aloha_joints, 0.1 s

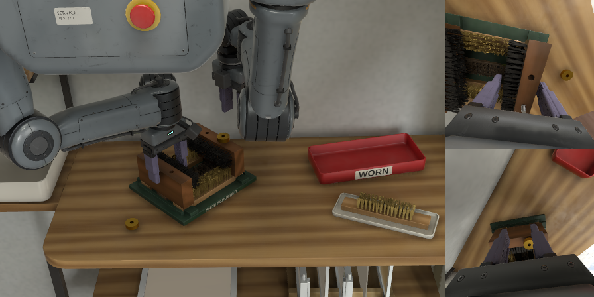R joints 5 -5 -5 91 -37 -98 -95, 438 -132 155, 0 0 -100, -67 -74 0, 43. L joints -5 -3 -47 88 62 -83 32, 298 15 86, 0 0 -100, -74 68 0, 70. Torso joints 605. Base. Camera -925 -237 985, 82 8 -57, 7 -100 -5
[-0.085, -0.061, -0.815, 1.531, 1.077, -1.453, 0.563, 0.74, 0.080, -0.095, -0.086, 1.590, -0.651, -1.711, -1.662, 0.46, 0.605, 0.000, 0.000, 0.000]

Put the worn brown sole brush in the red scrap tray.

[-0.085, -0.060, -0.816, 1.533, 1.077, -1.452, 0.564, 0.32, 0.080, -0.095, -0.086, 1.590, -0.651, -1.711, -1.662, 0.46, 0.605, 0.000, 0.000, 0.000]
